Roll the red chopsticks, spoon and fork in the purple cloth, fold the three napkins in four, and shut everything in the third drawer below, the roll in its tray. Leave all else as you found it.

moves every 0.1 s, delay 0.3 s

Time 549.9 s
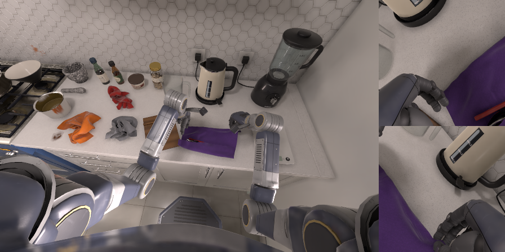C557 R553649341500600500472501596000t516546622i521559625m504558624r487555621l472557609e552629247 L492650342491593466478464409040t515481625i524425625m506425625r490460566l479461559e455624274 E506557

L502490501505504498500i500498500m500498500
L503490501505503498500
L502493501504502499500
L501495500502502500500
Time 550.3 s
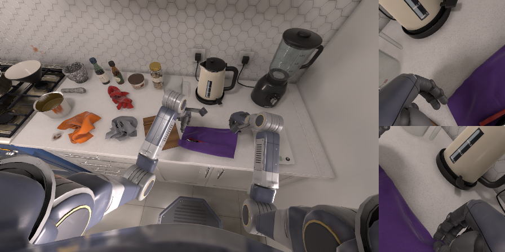C557 R553649341500600500472501596000t516546622i521559625m504558624r487555621l472557609e552629248 L492646344492596474473473408048t515484625i524422625m506421625r490460566l479461559e454625273 E506557

L500498499501501500500
L500499499
hold
hold
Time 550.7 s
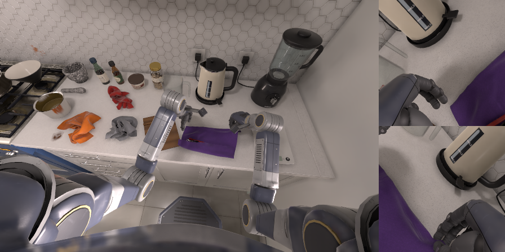C557 R553649341500600500472501596000t516546622i521559625m504558624r487555621l472557609e552629248 L493643345493598480469479407050t515485625i524421625m506421625r490460566l479461559e454625273 E506557

R500498498 L501500500
R499497497501500500500 L503500500500501500500
R499496496 L507499500499502500500
R499495494502500501500 L510499501499502500500
R499495493502500501500 L511499502499503500500
